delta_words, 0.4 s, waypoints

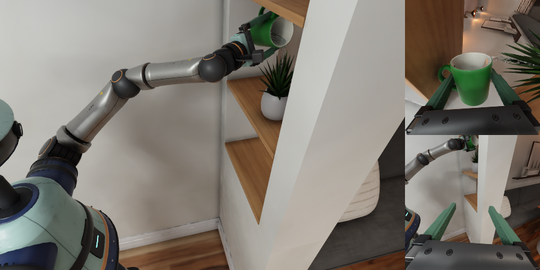R 47 458 32, 20 16 97, 97 11 -22, 80. L 190 213 689, 77 -17 62, 34 93 -16, 78. Camera 800, -2 65 76, 100 4 0

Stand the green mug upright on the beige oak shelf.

R left 1 up 1 L left 2 up 1 away 3 tipnear 14 tipright 7 close 23
